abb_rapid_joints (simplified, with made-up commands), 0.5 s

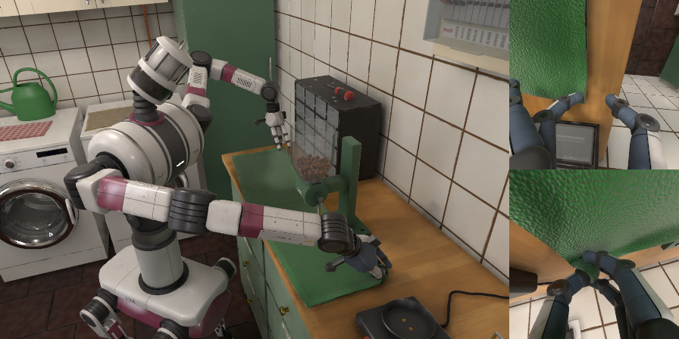R joints 108 4 57 40 -37 -38 -109, 826 13 913, 41 52 -75, -62 76 19, 0, tips 0 -4 145, 23 -6 143, 0 13 149, -23 -6 143. L joints 68 131 104 119 -75 -64 -58, 249 610 915, 10 0 -100, -69 72 -7, 33, tips 0 26 145, 23 -102 129, 0 -25 146, -23 -103 129. Torso joints 154. Camera 920 -774 1640, -43 76 -49, 88 47 -6
T_ROB_R: MoveAbsJ [108.2,4.1,57.2,39.8,-36.6,-37.7,-109.2], v10, fine, tool0;
T_ROB_R: g_MoveTo 0.0;
T_ROB_R: Set_thumb [0.0,-4.2,145.2];
T_ROB_R: Set_index [23.0,-6.5,142.5];
T_ROB_R: Set_middle [0.0,13.3,148.8];
T_ROB_R: Set_ring [-23.0,-5.6,143.1];
T_ROB_L: MoveAbsJ [67.7,130.8,104.4,118.7,-74.7,-63.6,-58.3], v10, fine, tool0;
T_ROB_L: g_MoveTo 33.1;
T_ROB_L: Set_thumb [0.0,26.1,145.0];
T_ROB_L: Set_index [23.0,-102.1,129.4];
T_ROB_L: Set_middle [0.0,-24.7,146.5];
T_ROB_L: Set_ring [-23.0,-102.6,129.2];
Set_torso [153.8];

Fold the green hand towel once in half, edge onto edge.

T_ROB_R: MoveAbsJ [108.0,4.1,57.3,39.6,-36.6,-37.6,-109.4], v10, fine, tool0;
T_ROB_R: Set_thumb [0.0,10.0,137.5];
T_ROB_R: Set_index [23.0,-6.4,142.7];
T_ROB_R: Set_middle [0.0,-2.0,143.2];
T_ROB_R: Set_ring [-23.0,-5.4,143.6];
T_ROB_L: MoveAbsJ [68.1,136.5,105.6,125.2,-69.4,-68.9,-59.0], v150, fine, tool0;
T_ROB_L: g_MoveTo 34.2;
T_ROB_L: Set_thumb [0.0,26.7,144.9];
T_ROB_L: Set_index [23.0,-102.4,129.1];
T_ROB_L: Set_middle [0.0,-25.2,146.4];
T_ROB_L: Set_ring [-23.0,-102.6,129.4];
